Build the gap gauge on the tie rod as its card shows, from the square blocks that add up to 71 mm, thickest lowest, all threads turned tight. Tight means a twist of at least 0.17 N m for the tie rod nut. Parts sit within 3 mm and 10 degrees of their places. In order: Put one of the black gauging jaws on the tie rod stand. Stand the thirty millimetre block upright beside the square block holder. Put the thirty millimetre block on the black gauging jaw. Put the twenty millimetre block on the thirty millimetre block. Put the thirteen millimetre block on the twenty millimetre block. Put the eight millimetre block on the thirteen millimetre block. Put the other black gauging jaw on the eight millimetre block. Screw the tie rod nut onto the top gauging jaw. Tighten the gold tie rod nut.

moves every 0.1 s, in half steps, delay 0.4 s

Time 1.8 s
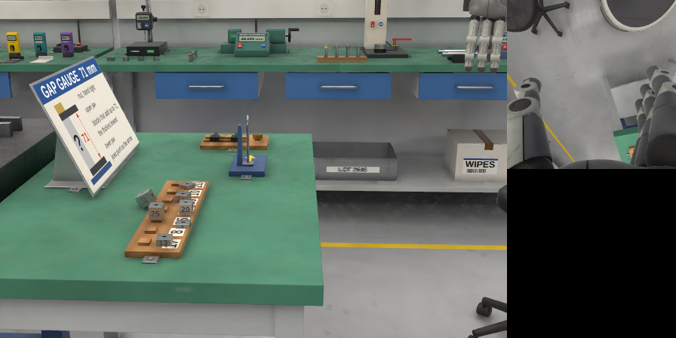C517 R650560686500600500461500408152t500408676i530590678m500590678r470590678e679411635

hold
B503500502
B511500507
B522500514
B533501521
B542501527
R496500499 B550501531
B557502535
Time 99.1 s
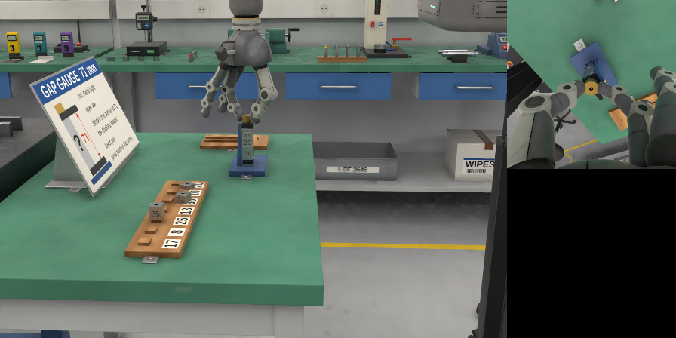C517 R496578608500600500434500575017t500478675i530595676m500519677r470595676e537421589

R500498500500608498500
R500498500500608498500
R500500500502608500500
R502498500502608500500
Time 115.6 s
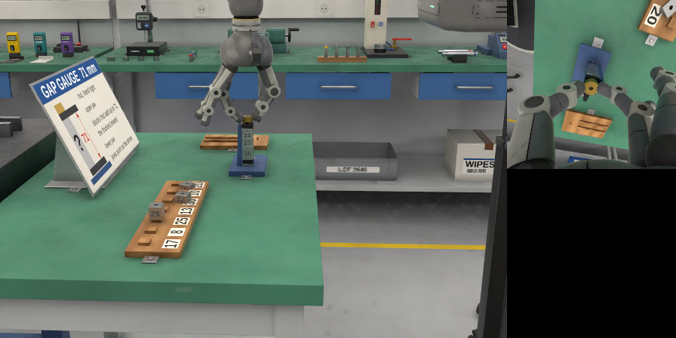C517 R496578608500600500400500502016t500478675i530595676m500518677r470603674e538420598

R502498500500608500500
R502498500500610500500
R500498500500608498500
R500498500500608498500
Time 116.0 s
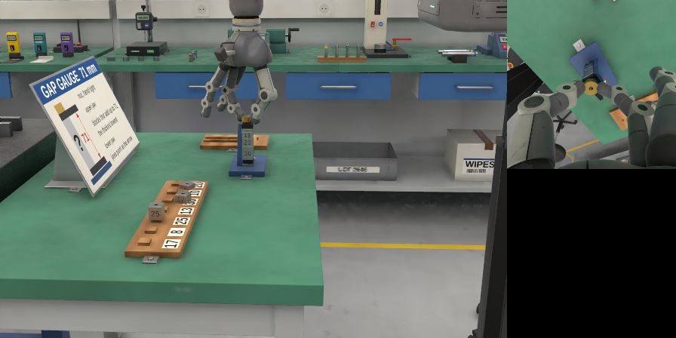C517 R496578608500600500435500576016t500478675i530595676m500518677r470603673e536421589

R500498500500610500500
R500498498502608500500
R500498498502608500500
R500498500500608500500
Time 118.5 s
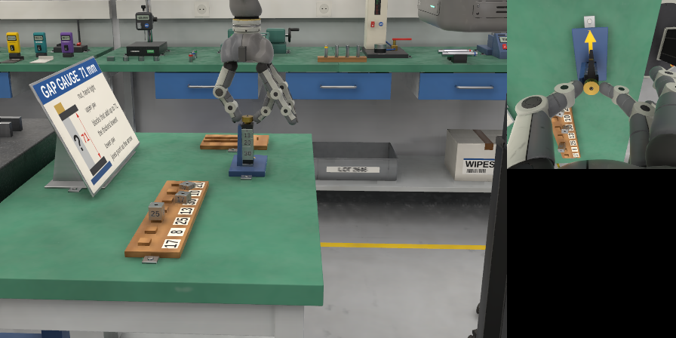C517 R496578608500600500600500506025t500474675i530596676m500523678r470604673e534432559

R500498500500486500500i500510492
Ri500506495r500506495
Rr500505495
Rt500503500i500502498m500496500r500504496
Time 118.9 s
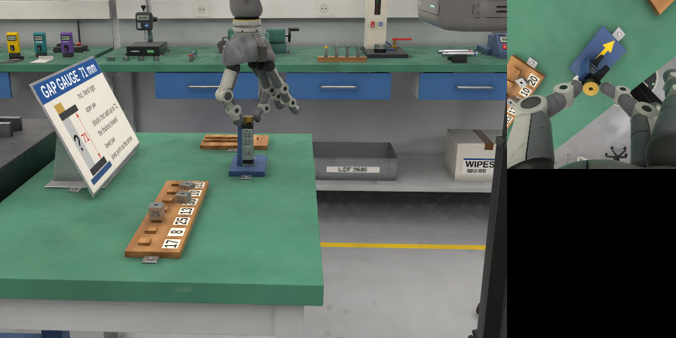C517 R496579608500600500574500568029t500473675i530618663m500525678r470615666e534427568

R500500500500498500500
Rt500504500m500496500
Rt500503500m500496500
Rt500503500m500496500
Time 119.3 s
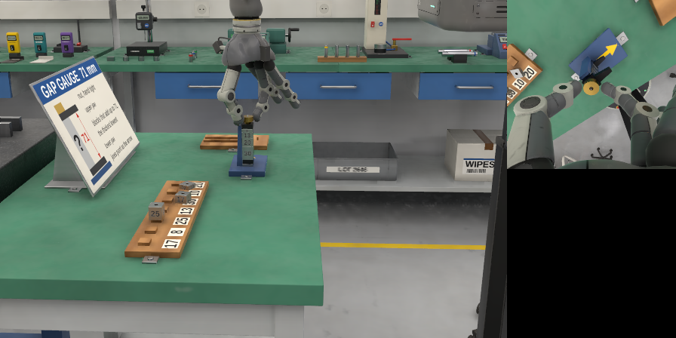C517 R496578608500600500573500568029t500473675i530624658m500525678r470622659e534427568

Rt500503501m500501500
R500500500500502500500t500509497i500497503m500485494r500497502
Rt500519492i500493505m500469485r500494505
R500502502500504500500t500527486i500493506m500457476r500492506
R500500500500516500500i500492506m500459477r500492506
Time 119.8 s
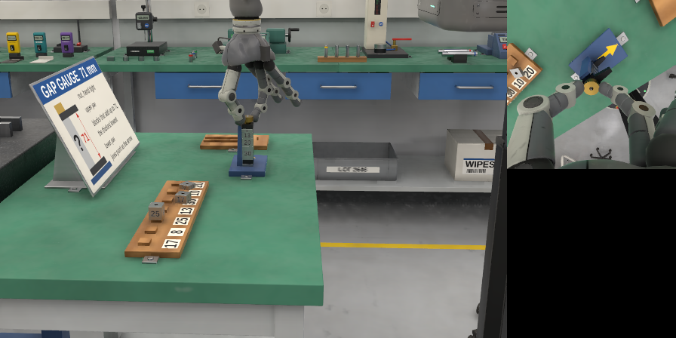C517 R496578608500600500573500569020t500477676i530624657m500521678r470624657e534427568

R500498500500532500500t500527487i500492506m500458477r500492506
R500500500500546500500i500492505r500492505
R500500500500554500500i500492505r500492505
R500498500500558500500i500492505r500492505
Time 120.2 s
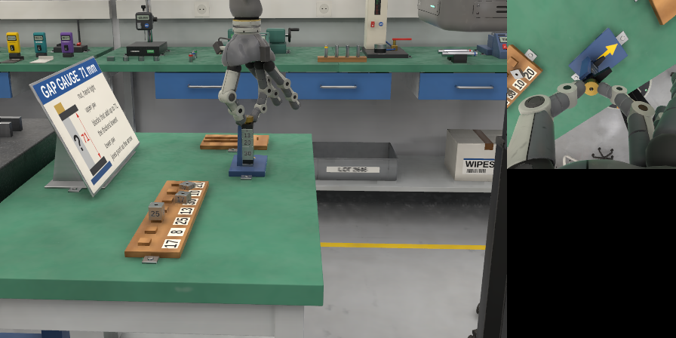C517 R496579608500600500577500564016t500479675i530617663m500518677r470616663e534428567

R500500500500558500500i500492505r500493504
R502500500500558500500i500492505r500493504
R502500500500558502500i500491504r500493504
R502500500500560502500
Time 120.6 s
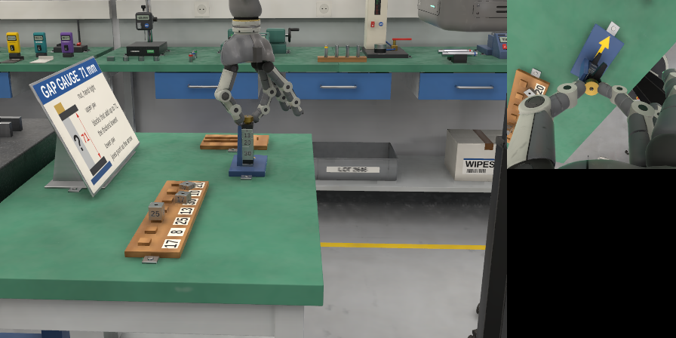C517 R496579608500600500595500531016t500479675i530607670m500519677r470607670e533431561

R502500502500560500500i500495502m500457476r500494503
R501500508500558500500
R503500510500556500500
R505500512502552500500
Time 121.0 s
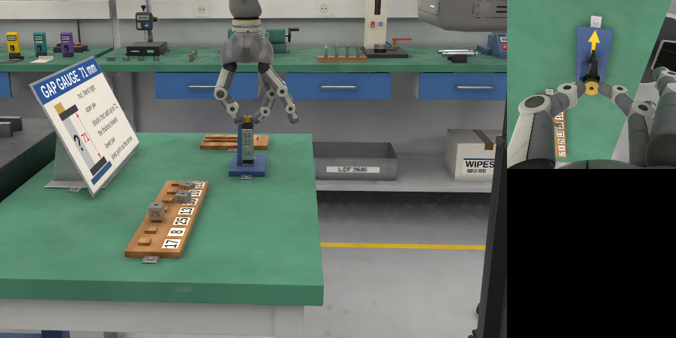C517 R496579607500600500599500488015t500479675i530596675m500518677r470598674e533434555

R505500512502544500500
R509500517502526498500
hold
R513498517
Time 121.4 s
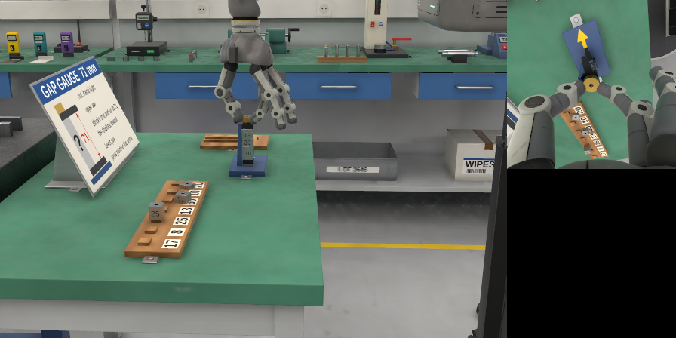C517 R495579606500600499586500448013t500479675i530594676m500516677r470595676e534438550

hold
R513498517502500500500t500520492m500471485
Rt500507498m500490496
Rt500499500m500501500
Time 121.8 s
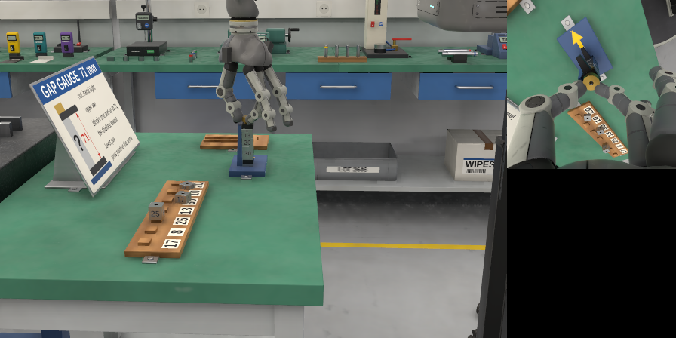C517 R495579606500600499579500439010t500480674i530594676m500514676r470595676e533440548

Rt500498500m500501500
Rt500497499m500502499
Rt500497499m500500499
Rt500488500i500514493m500512500r500514493
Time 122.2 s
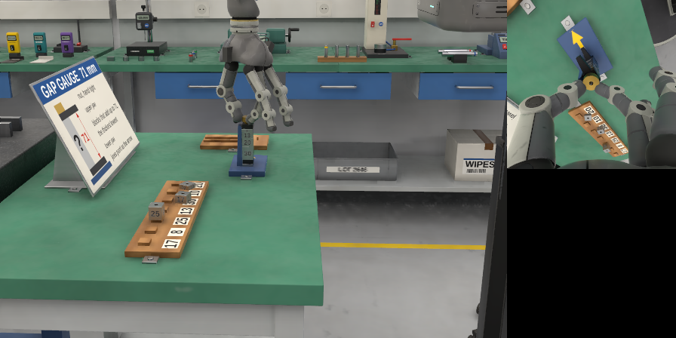C517 R495579606499600499578500438014t500479675i530594676m500516677r470595676e534440548

Rt500478500i500517491m500523500r500517491
R500500498t500484501i500517490r500517490
Ri500516489m500510500r500516489
Ri500513490r500513490
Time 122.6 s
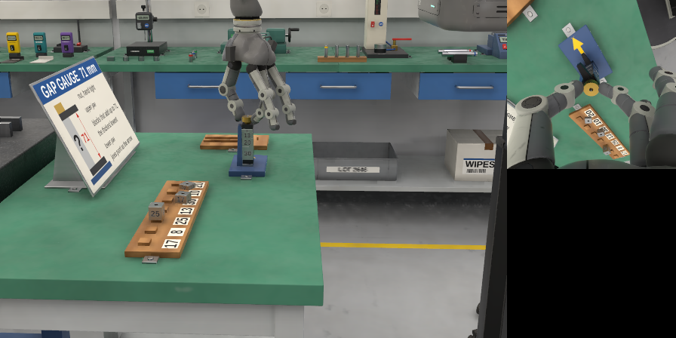C517 R496579609500600500578500438027t500473675i530598675m500523677r470598675e533440549

Ri500509493m500499501r500509493
Ri500505496
Rr500502498
R500498500i500501499
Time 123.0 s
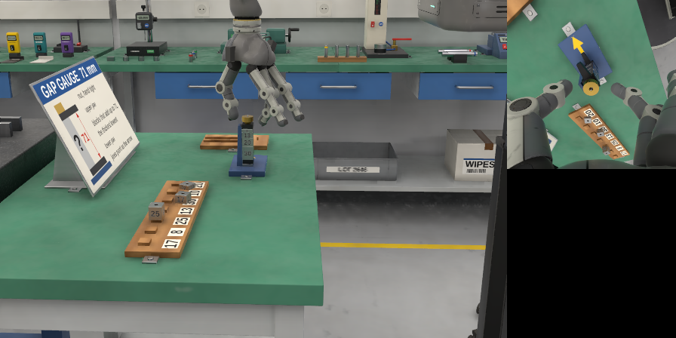C517 R496579608500600500579500438060t500457676i530621660m500541677r470621660e533440549

R500488500r500501499
R500474500500498500500r500504496
R504450500500494500500r500504496
R512432501500486500500
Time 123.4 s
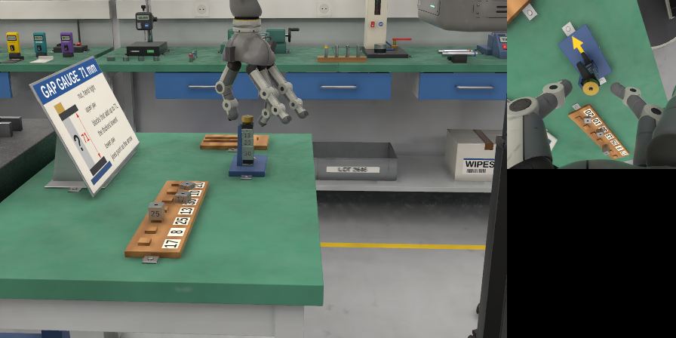C517 R496578608500600500579500438060t500457676i530624657m500541678r470622659e533440549

R526422498500460500500
R540424499500438498500r500504496
R540436499500436498500
R534450499500446498500
